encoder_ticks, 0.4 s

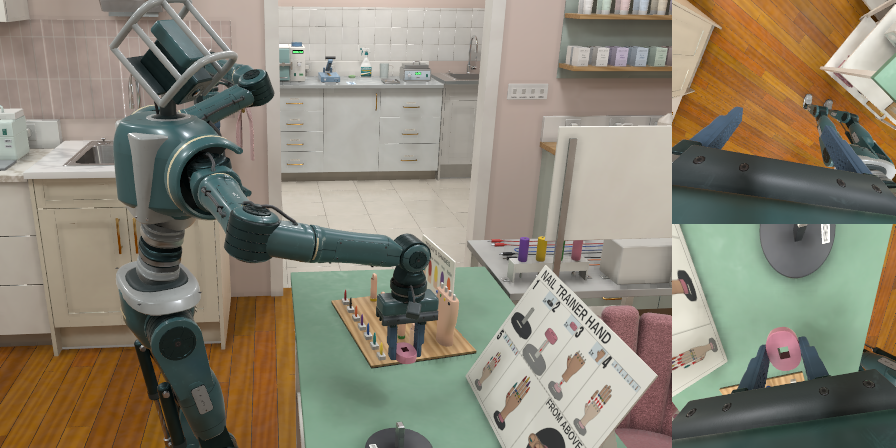R joints 100 101 -112 91 -91 77 -84, 299 -603 132, 0 1 -100, -96 26 0, 41. L joints 112 -9 79 107 65 97 79, 294 494 376, 0 0 -100, 0 -100 0, 110. Torso joints 495. Base. Camera -385 -1530 801, 46 82 -33, 87 -49 1
3184,3193,772,3079,1007,2929,1090,41,3327,1945,2948,3262,2782,3148,2943,110,495,0,0,2048

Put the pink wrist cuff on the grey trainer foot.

3197,3244,797,2921,1018,2964,888,31,3326,1945,2948,3262,2782,3147,2943,110,495,0,0,2048
